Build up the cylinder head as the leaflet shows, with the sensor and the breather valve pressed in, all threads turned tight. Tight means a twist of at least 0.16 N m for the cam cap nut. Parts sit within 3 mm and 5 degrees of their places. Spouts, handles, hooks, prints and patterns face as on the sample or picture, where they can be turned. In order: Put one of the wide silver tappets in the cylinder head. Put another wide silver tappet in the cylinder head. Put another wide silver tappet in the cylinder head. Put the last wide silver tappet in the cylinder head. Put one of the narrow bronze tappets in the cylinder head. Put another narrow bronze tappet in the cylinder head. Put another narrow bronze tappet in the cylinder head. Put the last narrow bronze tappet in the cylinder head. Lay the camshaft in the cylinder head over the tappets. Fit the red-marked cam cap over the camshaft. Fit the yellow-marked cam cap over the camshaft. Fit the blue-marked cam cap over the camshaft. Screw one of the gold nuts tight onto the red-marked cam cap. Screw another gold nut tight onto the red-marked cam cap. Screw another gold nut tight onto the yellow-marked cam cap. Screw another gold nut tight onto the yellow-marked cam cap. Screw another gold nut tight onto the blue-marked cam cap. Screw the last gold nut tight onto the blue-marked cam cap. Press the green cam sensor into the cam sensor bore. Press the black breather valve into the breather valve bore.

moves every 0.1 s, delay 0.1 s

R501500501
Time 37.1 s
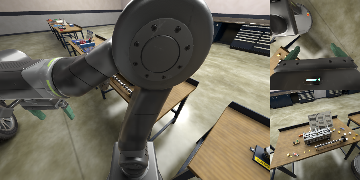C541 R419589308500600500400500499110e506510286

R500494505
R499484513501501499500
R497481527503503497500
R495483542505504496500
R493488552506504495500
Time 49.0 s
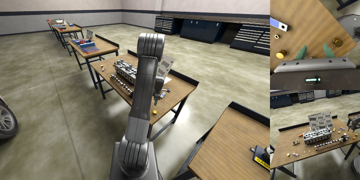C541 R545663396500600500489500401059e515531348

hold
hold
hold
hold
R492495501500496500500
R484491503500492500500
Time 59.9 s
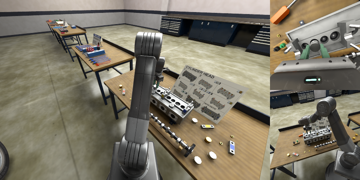C541 R546638420500600499540500408036e513531349

R500500500
hold
R501501501
R500503500
R500504499
R499504499
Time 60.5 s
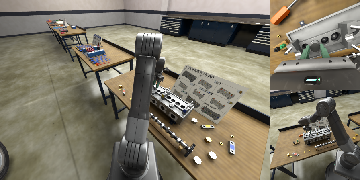C541 R547639421500600499540500408036e513532350

R499504499
R499504499
R500504499
R500504499
R499504499
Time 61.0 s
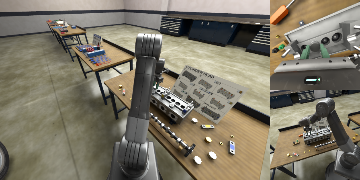C541 R547642421500600499540500408036e513533351

R499503499
R499502499
hold
hold
R500500499500500500510
R500500499500500500509
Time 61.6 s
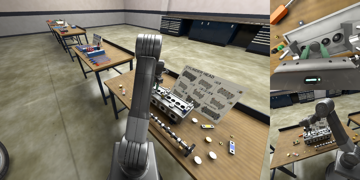C541 R547643421500600500540500408036e513533351

hold
hold
hold
hold
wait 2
R500487499
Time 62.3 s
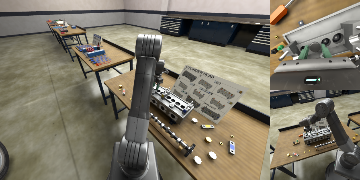C541 R547644421500600500540500408045e513533351

R502473496500502500500
R511464488500506500500
R520462480500509500500
R528466473500511500500
R533473468500512500500
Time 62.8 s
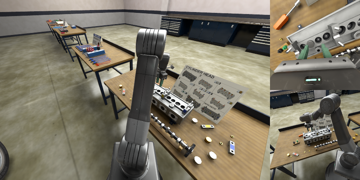C541 R555626413500600500528500404045e515526340

R535479466500514500500
R536483465499515500514
R537486465499515500500
R538489464500516500500
R538492463500517499500
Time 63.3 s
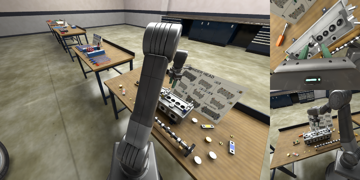C541 R576617394499600500499500400058e521521329

R538495463500518499500
R538499464500518500500
R538501464499517500500
R537505464499517499500
R537509464500518499500
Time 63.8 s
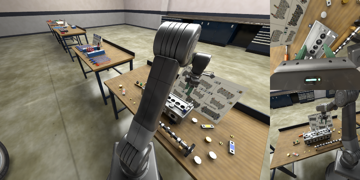C541 R597618374499600500466500406059e530521323

R535516466500518500500
R533524469500517500500
R528533473500516499500
R522540478499515499500
R515545484499514499500
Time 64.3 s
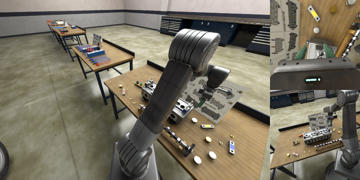C541 R614633358499600500438500422059e543526323

R510549489500513499500
R506550494500512500500
R502549496500510500500
R500539498500507499500
R499527500500504499500
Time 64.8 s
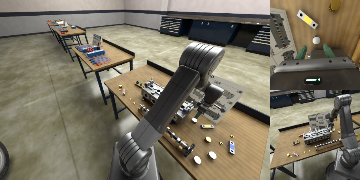C541 R617659354500600500423499436059e555537329

R499514500500502500500
hold
hold
hold
R496508496
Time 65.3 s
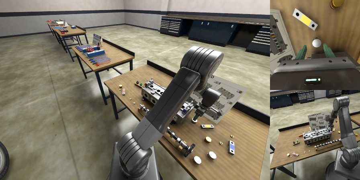C541 R617663354500600500422499438059e557539330

R495516494
R497518495
R498515498
R498508499
R499501500
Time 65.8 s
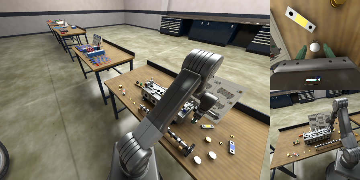C541 R616671353499600499422499438059e559542332

hold
R499499500500500499460
R499500499500500500460
R499499499501500500460
R500499499501500500460
R500499500500500500490
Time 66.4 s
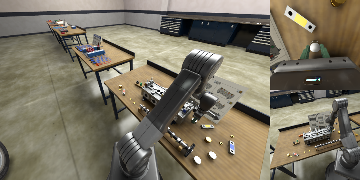C541 R616671353500600500422500438037e560542332

R499499500500500500490
R499499500500500500490
R499499499
hold
hold
hold
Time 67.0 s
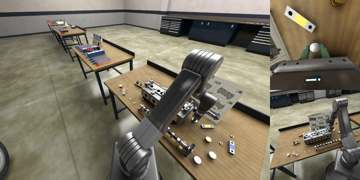C541 R616671353499600500422500438037e560542332

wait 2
R499486500
R499471500
R499457499
R499449499
R499445499
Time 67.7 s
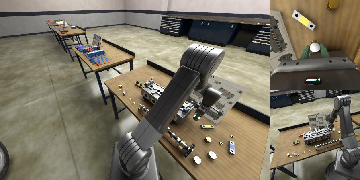C541 R616654353500600500422500438037e552534326

R499445500
R497446502
R492447505
R485450512
R479455518
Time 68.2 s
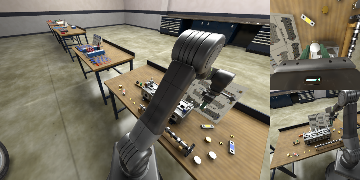C541 R613625356500600500422500438037e539523319

R472463524
R467469528
R463476531
R461482533
R460488535
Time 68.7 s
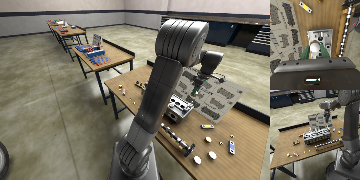C541 R595609372500600500422500438037e526519319

R459492535
R459498535
R459504534
R460510534
R462517532
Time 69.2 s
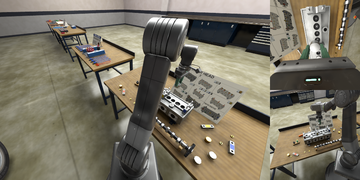C541 R573610392500600500422500438037e518519325

R466527528
R472536523
R480543516
R488546509
R494538504
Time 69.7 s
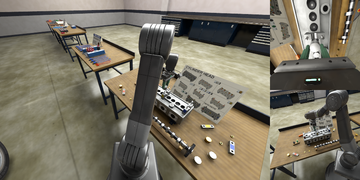C541 R560631403500600500422499438037e517524337

R497527501
R499513499
hold
R500499499
R499499499
hold
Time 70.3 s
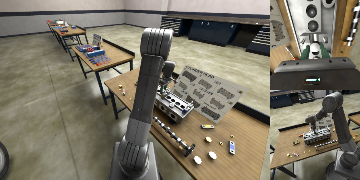C541 R560639404499600500422500438037e518527341

R499499499
R500500499
R500502499
R500503499
R499504499
R499504499
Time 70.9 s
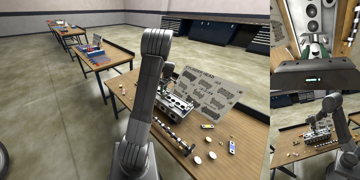C541 R560640404500600500422500438037e519527341

R499505499
R499505499
R499504499
R499504499
R499504499
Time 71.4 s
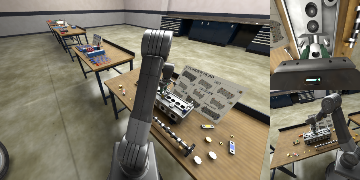C541 R560643404500600500422500438037e519528343

R499503499
R499501499
hold
hold
R499499499
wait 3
R499499499500500500510
R499499499500500500509
hold
hold
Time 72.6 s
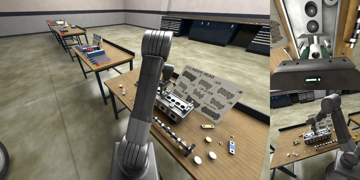C541 R560644404500600500422499438037e519528343

hold
hold
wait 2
R500488499
R500475498
R499462495
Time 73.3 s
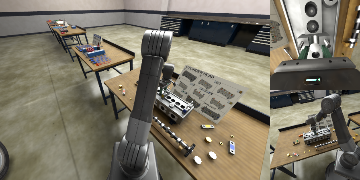C541 R560641404500600500422500438046e518527340

R500453491
R501452483
R502457474
R504469463
R505482454
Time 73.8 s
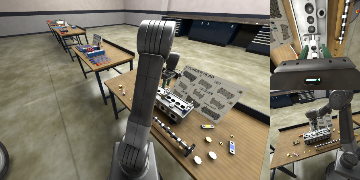C541 R561618395500600500422500438046e514517323

R505495450
R506504449500500500514
R508509450
R509511450
R512512451
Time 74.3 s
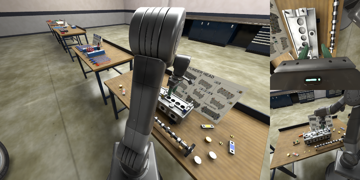C541 R564618368499600501422500438046e510512307

R515513452
R519514455
R522515457
R524516457
R524516457
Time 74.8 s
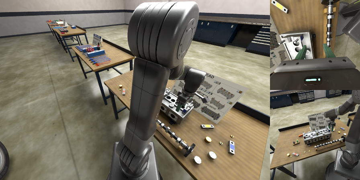C541 R574626342499600501422500438060e513512302

R523517457
R521517456
R519517455499500499500
R517516454
R513517453
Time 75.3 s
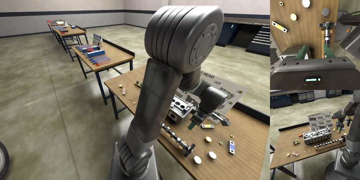C541 R586635318499600501422500438060e522513299

R509518453
R506522455
R504527459
R503536469
R502542480
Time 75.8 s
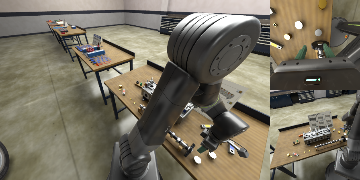C541 R590648294499600501422500438060e536517296

R501537490
R499526496
R498513499
R499504500
hold
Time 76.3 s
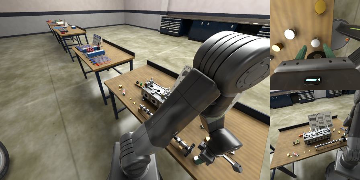C541 R590663289500600500422500438060e548522297

hold
hold
hold
R500500502
hold
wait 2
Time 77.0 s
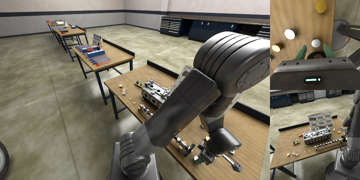C541 R590663290500600500422500438060e548523297

R498508499
R497517498
R498518499
R499515500
R499508500
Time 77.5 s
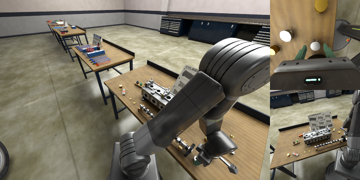C541 R590671289500600500422500438060e555527298

R499502500
hold
R499499500500500500460
R499500500500500500460
R499500500500500500460
hold
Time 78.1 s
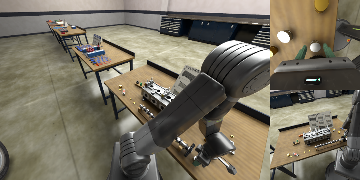C541 R590671289500600500422500438049e555527299

R499499500500500500460
R499499501500500499490
R499499501500500499490
R499499500500500500490
hold
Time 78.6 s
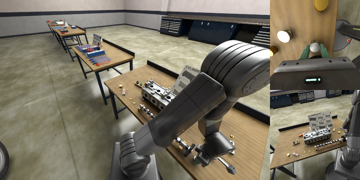C541 R590671289500600500422500438037e555527299

hold
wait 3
R499487501
R499473501
R499460502
R499452505
